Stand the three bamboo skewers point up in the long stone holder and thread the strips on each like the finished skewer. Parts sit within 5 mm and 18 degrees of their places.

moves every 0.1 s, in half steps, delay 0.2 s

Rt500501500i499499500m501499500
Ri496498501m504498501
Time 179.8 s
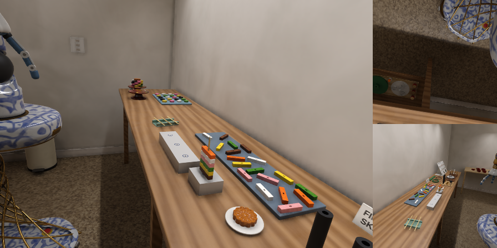C518 R384522385500600500497500600142t500418647i570541647m430541647e327441442

Rt500519506i484491505m516491505
Rt500523507i484491505m516491505
Rt500523506i484491504m516491504
Rt500524503i484491502m516491502
Rt500524501i484491501m516491501
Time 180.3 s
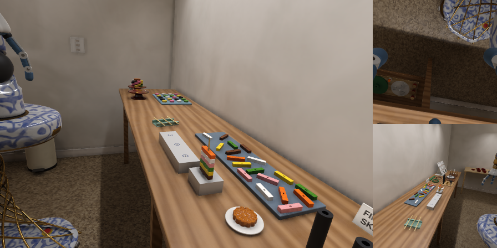C518 R384522385500600500497500600104t500443654i553531652m447531652e327441442

Rt500519500i484491500m516491500
Rt500514498i484491499m516491499
Rt500510497i484491498m516491498
Rt500510496i485491497m515491497
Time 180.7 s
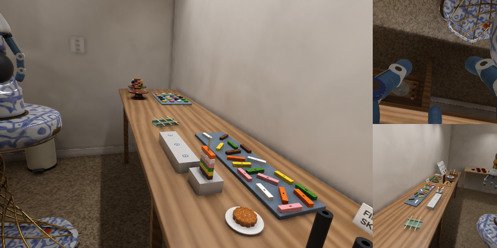C518 R384522385500600500497500600063t500465654i536521652m464521652e327441442

Rt500510496i486492497m514492497
Rt500510495i488493497m512493497
Ri489493497m511493497
Ri491495498m509495498 B502503505
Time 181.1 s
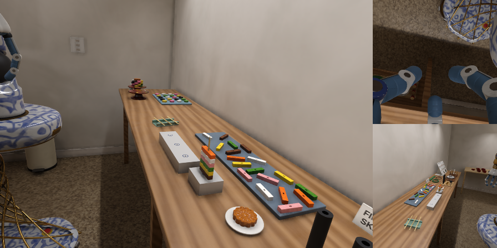C518 R384522385500600500497500600029t500478649i519511649m481511649e327441442

B509510519
Rm503498499 B516520537
B523529552
B526534561
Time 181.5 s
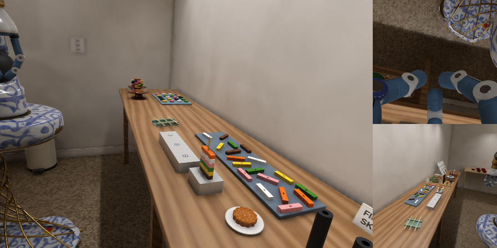C518 R390522393501600500492500600013t500481647i511506647m489506647e330441446

B527535564
B526533560
B522528551
B516520537
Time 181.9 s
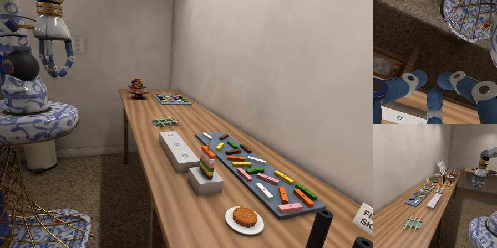C518 R409522423500600500474500596013t500481647i511506647m489506647e340441464

B508510518
hold
hold
hold
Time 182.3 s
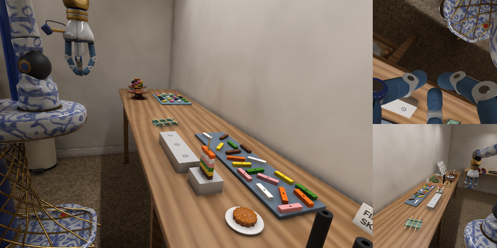C518 R414522435500600500467500594013t500481647i510506647m489506647e342441471

hold
hold
hold
R518496509503506497500
R539490521508514491500
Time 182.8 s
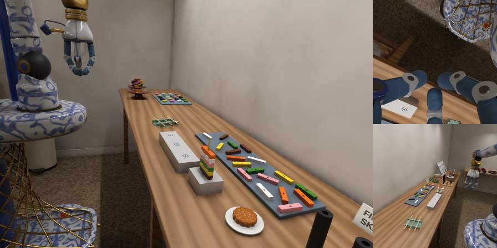C518 R414522434500600500467500594013t500481647i510506647m489506647e342441470

R564486536513522487500
R583480546515530482500
R598476554518536479500
R606474560522538476500
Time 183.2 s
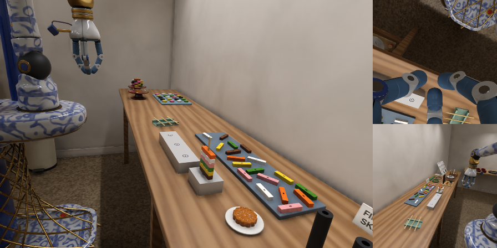C518 R424519440508600506479496598012t500481647i510506647m489506647e348440470

R611476562522538476500
R611476562523540475500
R609476563525542475500
R609476563526544477500
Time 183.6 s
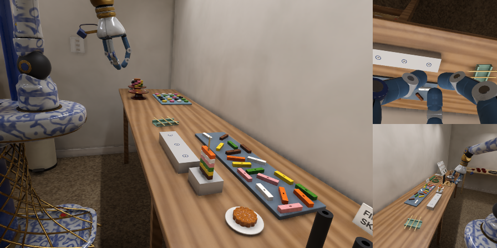C518 R447514453526595516505483598012t500481647i510506647m489506647e356440470

R610480567533550479500
R609486567540556481500
R607488568545562483500
R605492571552568485500
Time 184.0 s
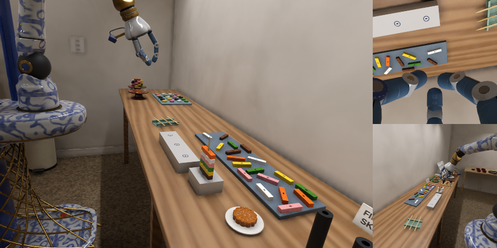C518 R471510468546586523534459585012t500481647i510506647m489506647e365442472

R596498567557570488500
R586504564560570491500
R576510559559570495500
R564518553558570498500
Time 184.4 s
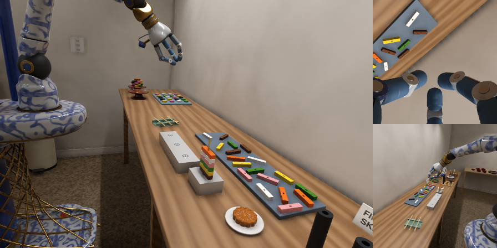C518 R496508484567570525563429530012t500481647i510506647m489506647e375444475

R551528546559572501500
R539536542558572504500
R526546535556572509500
R516552529554572512500
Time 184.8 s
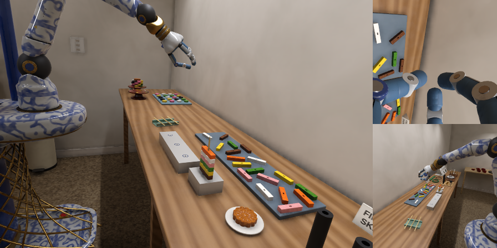C518 R507514494576563515563432464012t500481647i510506647m489506647e383447483

R506558525555572513500
R497562524554572518500
R485564526551574521500e511558616
R474568530545574523500
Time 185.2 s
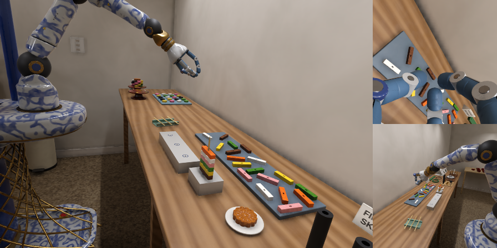C518 R509525499574567503541459418012t500481647i510506647m489506647e387455503

R461572534542576526500
R452576533540576531500
R439580537537578534500
R428584538532576538500
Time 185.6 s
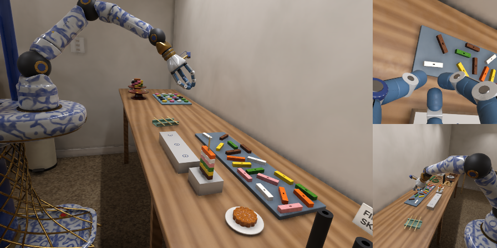C518 R501543506555583490486498401012t500481647i510506647m489506647e389469524

R422586538530574541500
R420586539530572541500
R425578535528564539500
R434568530524556534500
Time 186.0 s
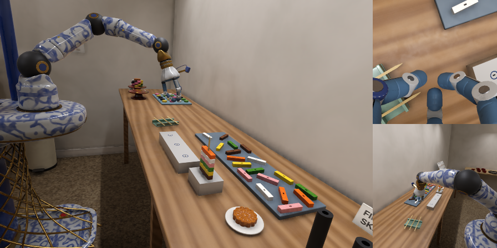C518 R483562515523597489435507424012t500481647i510506647m489506647e391481533

R452550520519542525500
R467532515514526518500
R484516508508512510500
hold
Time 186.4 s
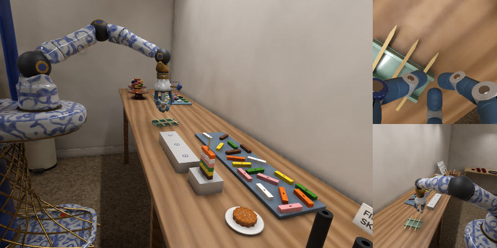C518 R471573520501600499414501449012t500481647i510506647m489506647e395485533

hold
hold
R497510509
R492522520
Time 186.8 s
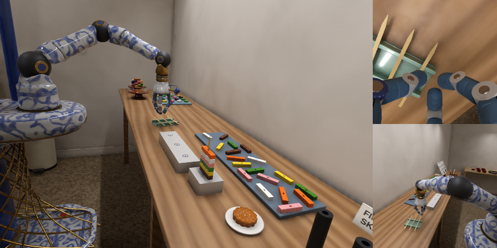C518 R471574520500600500413500451012t500481647i510506647m489506647e395485533

R487534532e490522520
R485540539
R485540537
R489534529
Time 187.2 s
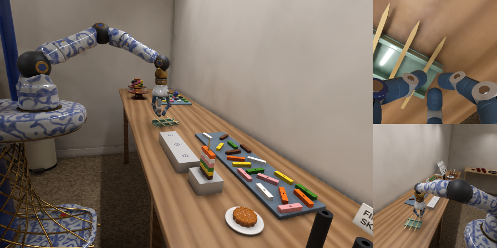C518 R468581526500600500413500450012t500481647i510506647m489506647e393489536

R493530517
R497524509
R499520503
R500518500
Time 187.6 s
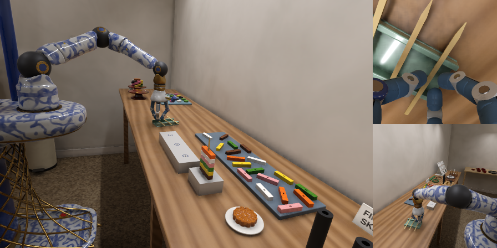C518 R467588531500600500413500450012t500481647i510506647m489506647e393492538

R500512500
hold
hold
Rt500501500
